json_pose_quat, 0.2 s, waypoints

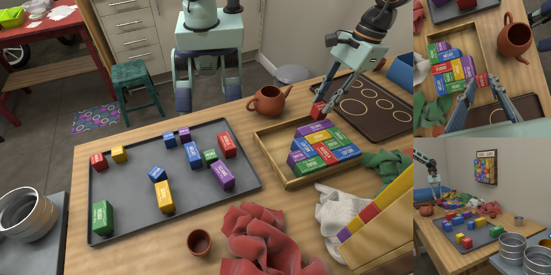R 474 362 901, 8 -25 -96, -94 -33 0, 34. Camera 982 67 1352, -65 -7 -75, -2 100 -8
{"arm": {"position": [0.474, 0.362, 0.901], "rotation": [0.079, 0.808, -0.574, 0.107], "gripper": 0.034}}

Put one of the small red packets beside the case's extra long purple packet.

{"arm": {"position": [0.474, 0.363, 0.888], "rotation": [0.078, 0.808, -0.574, 0.107], "gripper": 0.030}}
